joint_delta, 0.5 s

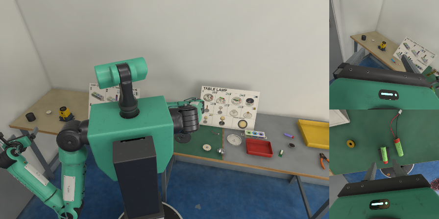R joints 58 27 -85 110 -120 90 105, 450 -49 900, -1 0 -100, -40 -92 0, 48. L joints -18 11 81 138 -97 78 -19, 293 563 1175, 98 5 -21, 9 -98 19, 110. Torso joints 751. Base. Camera -617 -19 1945, 77 -14 -62, -19 -98 -2

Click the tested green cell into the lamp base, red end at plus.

R467498480455463456477500 B500500500
